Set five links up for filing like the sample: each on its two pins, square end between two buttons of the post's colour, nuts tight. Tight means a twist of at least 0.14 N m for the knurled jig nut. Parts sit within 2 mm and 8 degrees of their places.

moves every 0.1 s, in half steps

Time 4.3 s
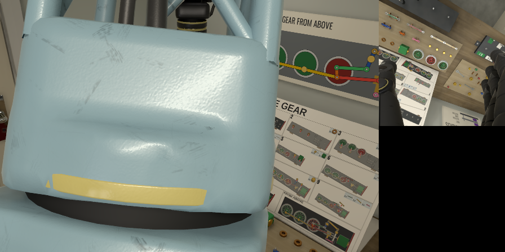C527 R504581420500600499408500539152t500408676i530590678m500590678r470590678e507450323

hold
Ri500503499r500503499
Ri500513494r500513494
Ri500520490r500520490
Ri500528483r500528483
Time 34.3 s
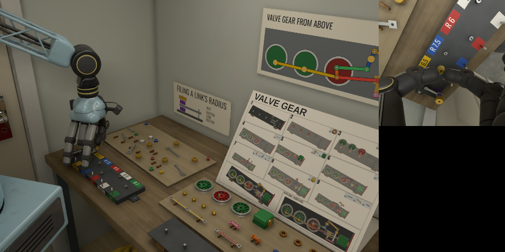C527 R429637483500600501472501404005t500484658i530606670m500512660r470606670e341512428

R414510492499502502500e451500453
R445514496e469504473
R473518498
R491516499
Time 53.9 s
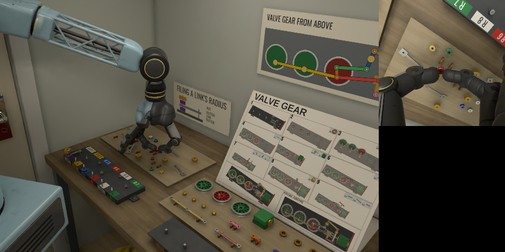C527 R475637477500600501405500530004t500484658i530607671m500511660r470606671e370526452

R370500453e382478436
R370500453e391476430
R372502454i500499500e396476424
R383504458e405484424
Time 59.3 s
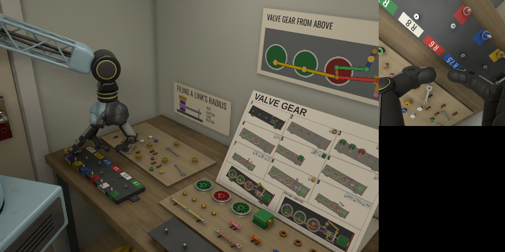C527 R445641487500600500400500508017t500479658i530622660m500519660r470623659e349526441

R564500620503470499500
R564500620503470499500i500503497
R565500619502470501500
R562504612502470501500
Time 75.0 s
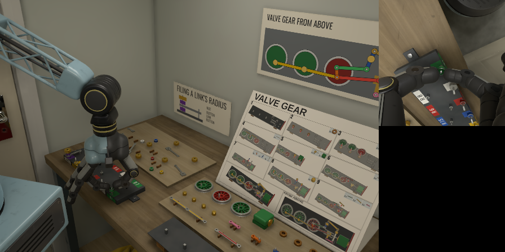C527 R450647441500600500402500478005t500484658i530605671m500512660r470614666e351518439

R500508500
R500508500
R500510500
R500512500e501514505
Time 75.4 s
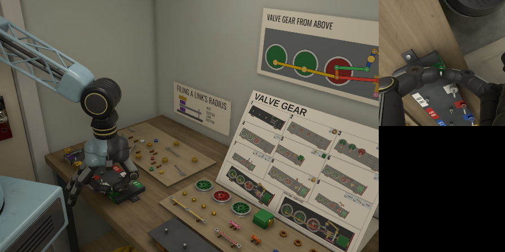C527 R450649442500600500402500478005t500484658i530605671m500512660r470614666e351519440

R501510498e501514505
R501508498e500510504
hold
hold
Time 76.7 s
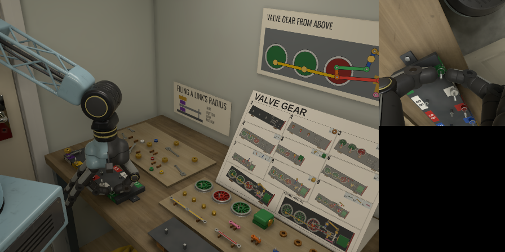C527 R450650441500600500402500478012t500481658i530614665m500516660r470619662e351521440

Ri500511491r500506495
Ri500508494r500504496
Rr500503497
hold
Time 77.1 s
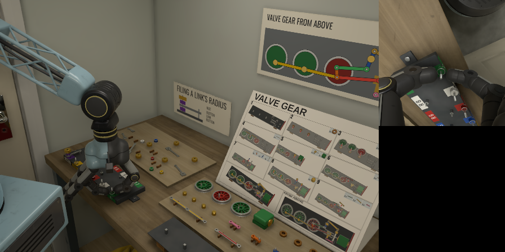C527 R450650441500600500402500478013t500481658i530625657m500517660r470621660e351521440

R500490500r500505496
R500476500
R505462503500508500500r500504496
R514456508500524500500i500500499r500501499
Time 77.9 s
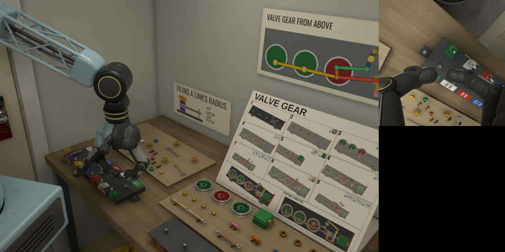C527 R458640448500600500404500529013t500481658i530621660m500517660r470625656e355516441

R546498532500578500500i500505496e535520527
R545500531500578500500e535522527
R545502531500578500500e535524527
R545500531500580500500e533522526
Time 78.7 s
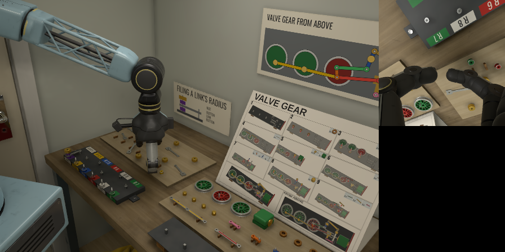C527 R477640461500600499491501600013t500481658i530623659m500517660r470625657e370526452

R545500531501578498500
R545500531500580500500
R546500532500580500500e539524520
R545500531501578498500e536528518
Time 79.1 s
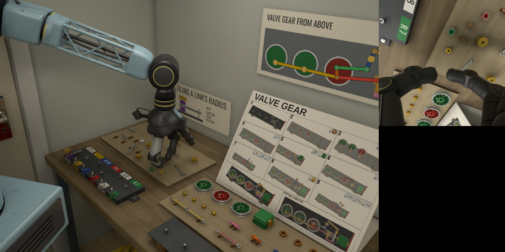C527 R487640468500600499548501588013t500481658i530623659m500517660r470625657e378531456

R543502530501578498500e532526516
R541508529503572499500e535524516
R538518527503564499500e533528515
R526530520501548498500
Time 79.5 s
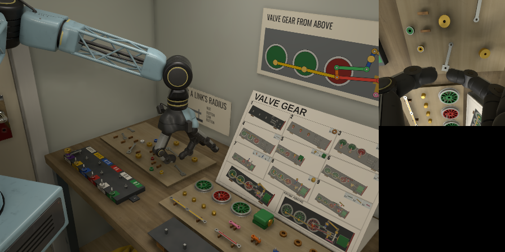C527 R496642474500600500585500553013t500481658i530623659m500517660r470625657e386537460

R515538511500530500500
R507532504500514500500
R504522500
R500512500
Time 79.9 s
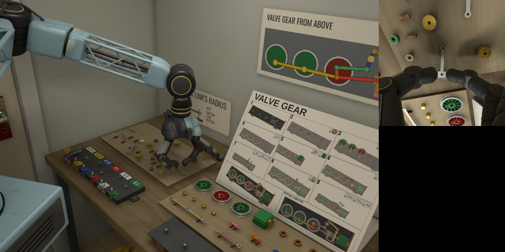C527 R497649475500600499590501545013t500481658i530623659m500517660r470625657e389542462

hold
hold
hold
R503506499
R505514499
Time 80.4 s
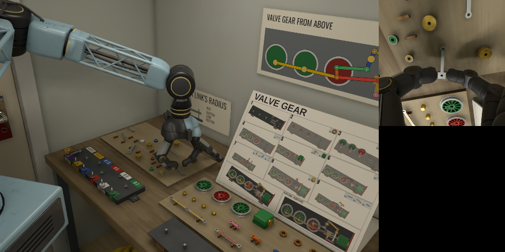C527 R497649475500600500589500545013t500481658i530623659m500517660r470625657e389542462

R505520499
R502520501
R499514502
R500508500
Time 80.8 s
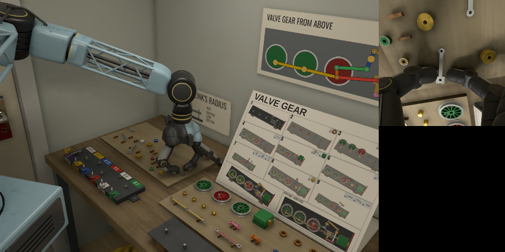C527 R498653475500600499589500545013t500481658i530623659m500517660r470625657e390544462

hold
R500502500
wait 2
Rt500503500i500502498m500497500
Rt500505500m500495500
hold
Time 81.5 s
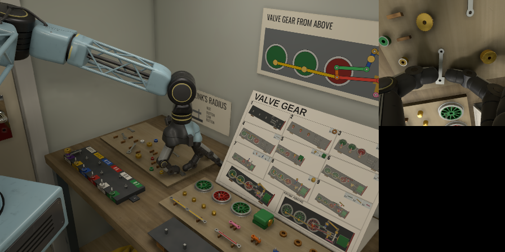C527 R498653475500600500589500545009t500483658i530622659m500515660r470625657e390544462

Rt500504500m500495500
Rt500504500m500495500
Rt500504500m500495500
Rt500504500m500495500
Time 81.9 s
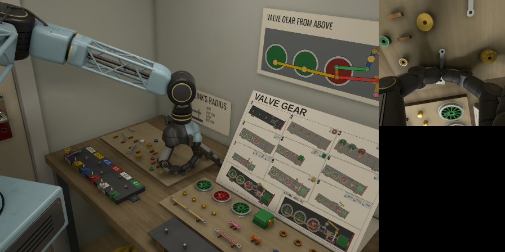C527 R498653475500600500589500545000t500487658i530622659m500509660r470625657e390544462

Rt500504500m500497500
Rt500501499i500502498m500498499r500499501
Rt500502498i500499501m500495497r500494505
R500494500i500495504r500493506
R500476500t500503498i500493505m500494497r500493506
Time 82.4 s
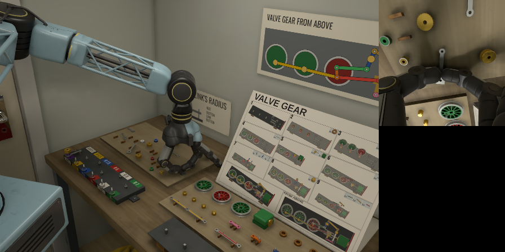C527 R498652475500600499589500545000t500487658i530619662m500509660r470620661e390544462

R496456500503490499500i500493506r500492506
R487442499503476499500i500492506r500492506e478466490
R478444499500456500500i500492505r500492506
R468458500499436497500i500495503r500492505
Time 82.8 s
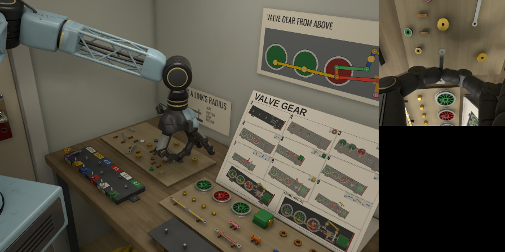C527 R495642475500600501580499560000t500487658i530610669m500509660r470612667e386537460

R462476499501422498500i500497502r500495503
R459488499501418498500i500495503e465476484
R459496499503418499500i500495503r500496502e467482485
R459500499502418501500i500497501
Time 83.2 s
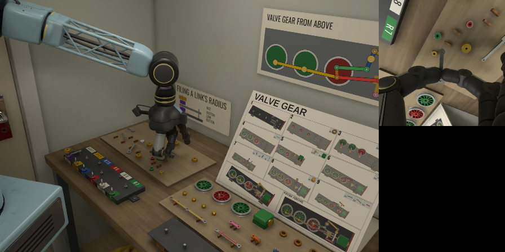C527 R485639475501600503525497597000t500487658i530604672m500509660r470605671e378531457

R459500499502418501500i500498501r500496502
R462500499502416501500i500498501r500496502e478480487
R459500499502416501500i500497501
R459500499502418501500
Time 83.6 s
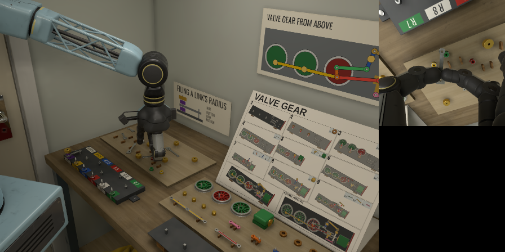C527 R477639474498600504464495593000t500487658i530601673m500509660r470601673e373526453

R462500499502418501500
R459500499503416502500e483480486
R458500501502414504500e482484487
R459500499501414503500e486480488
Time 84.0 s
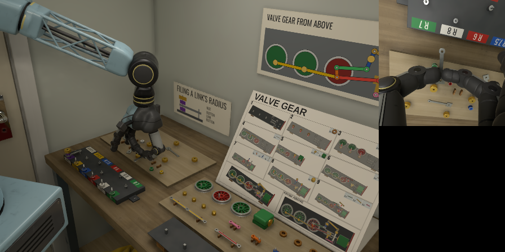C527 R468639474494600504416493554000t500487658i530600673m500509660r470600674e369522450

R458500501501412503500e485478487
R456500500501412503500e483482486
R456500500500414504500e483484486
R458500501500414504500e483482486
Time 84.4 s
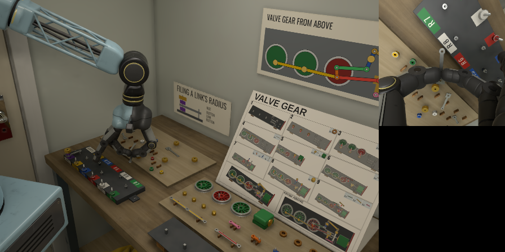C527 R458639474491600499401491492000t500487658i530600673m500509660r470600674e366517447

R458498501500414504500e481482484
R458500501499414502500
R458500501499414502500
R456500500498412503500
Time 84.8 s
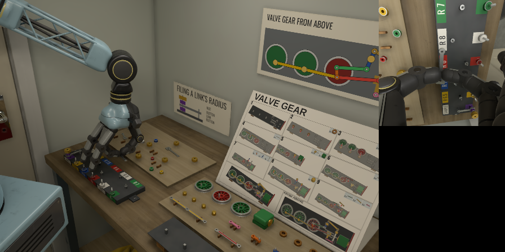C527 R449639474492599493426490433000t500487658i530600673m500509660r470600674e361513443

R456498500498412503500e472484477
R456500500497414501500
R456500500497414501500
R456500500497414501500
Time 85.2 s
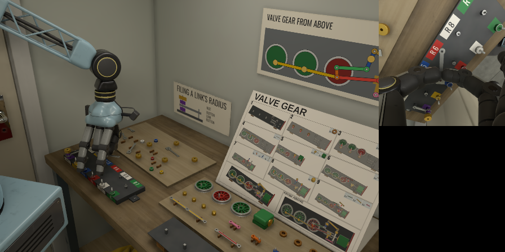C527 R440639474498599488482487402000t500487658i530600673m500509660r470600674e355509438

R456500500497414501500
R453498501497414501500e467478465
R456500500497416501500
R462502499498424499500
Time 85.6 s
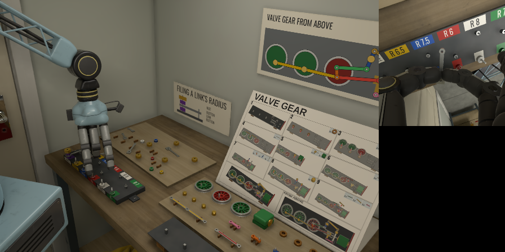C527 R430639474506599487543485411000t500487658i530600673m500509660r470600674e349504431

R466504499498436499500
R478512499498456499500
R487518499500476500500
R496518500500490500500
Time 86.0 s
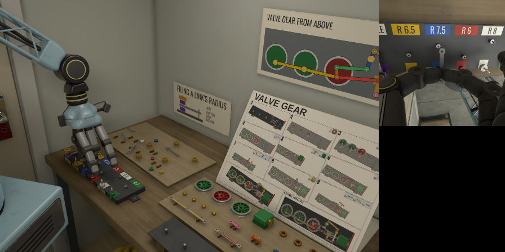C527 R426642474510599488567484427000t500487658i530600673m500509660r470600674e347501427

R500510500
hold
R500502500
hold
hold
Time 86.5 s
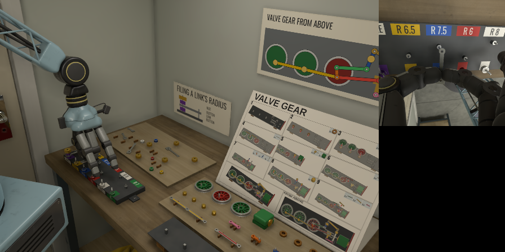C527 R426643474511599488567484427000t500487658i530600673m500509660r470600674e347502428

Rt500504497m500493496
R498504499500498500500t500506496i500498501m500491495r500498501
R497508498i500497502r500496502
R497510498500498500500i500496502r500496502
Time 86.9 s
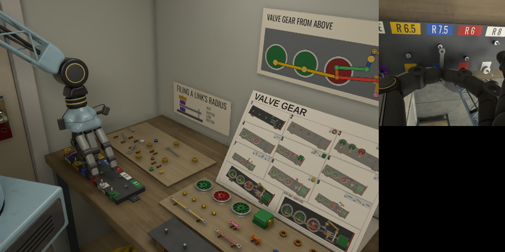C527 R426644474511599488568484428000t500487658i530598675m500509660r470598675e347502428

R501508498r500496502
R503508499
R502508501
R500510500i500498501
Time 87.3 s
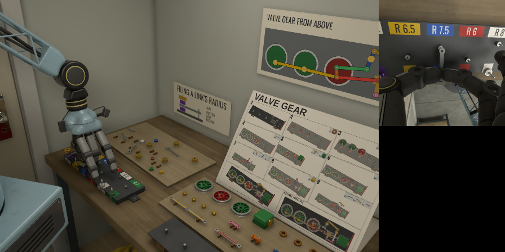C527 R426646474511599488568484428000t500487658i530596675m500509660r470595676e347503429

R500510500
R500510500
R500510500
R501510498
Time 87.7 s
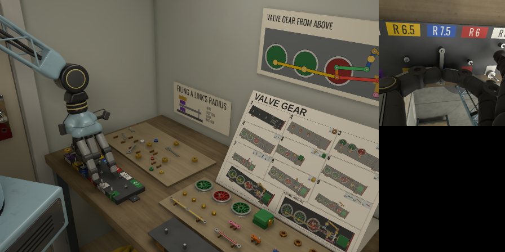C527 R426649474511599488568484428000t500487658i530595676m500509660r470595676e347505430

R501508498
hold
hold
hold
Rt500503499m500496498
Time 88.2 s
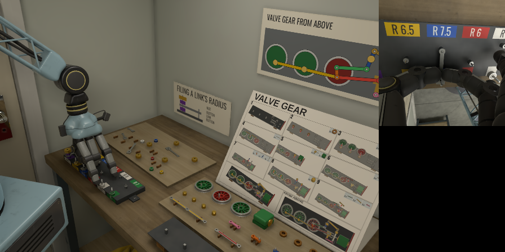C527 R426649474511599489568484428000t500487658i530595676m500509660r470595676e348505430

Rt500499500m500500501
Rm500501500
Rt500499500
R500500500t500498500m500502500
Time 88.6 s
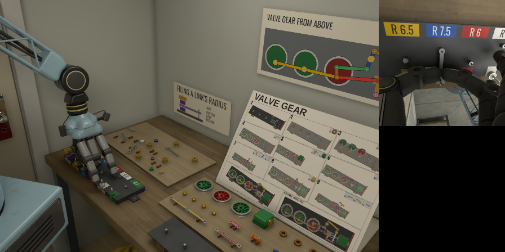C527 R426649473511599488568484428000t500486658i530595676m500509660r470595676e348505430

Rt500498500m500503500
Rt500495500i500514493m500507500r500514492
Ri500520489r500519489
Ri500522486r500523485
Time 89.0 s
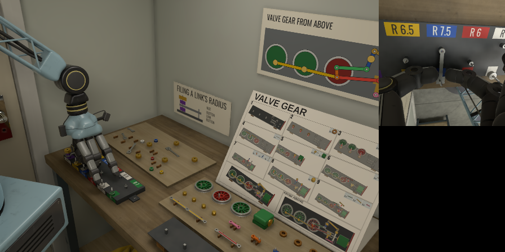C527 R426649474511599488568484428010t500482658i530610669m500516660r470610668e348505430

Ri500516489r500516488
Ri500511491r500511492
Ri500506495r500506495
Ri500502498
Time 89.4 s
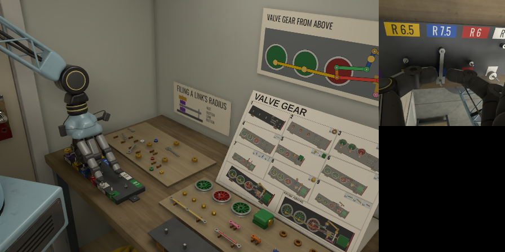C527 R426649474511599488568484428012t500481658i530621661m500517660r470624658e348505430

Rr500501499
R502490508500504500500i500505496
R507476520502512501500
R515464546503528502500i500503497e507508511
R522458573503546502500
